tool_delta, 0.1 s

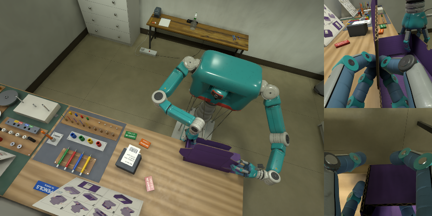R 272 1049 406, 0 100 0, 47 0 -88, 48, tips 0 -28 123, 28 0 123, 0 34 124, -31 0 123. L 483 930 207, -95 1 31, 24 -60 76, 0, tips 0 7 122, 8 0 122, 0 -7 123, -7 0 123. Base. Camera 1077, 7 85 52, 100 -8 0

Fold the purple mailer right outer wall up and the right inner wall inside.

R500502501500501498503t500500500i500500500m500502501r501500500 L498499501500499500499t498482487i481497487m496532473r530497474 B500500500
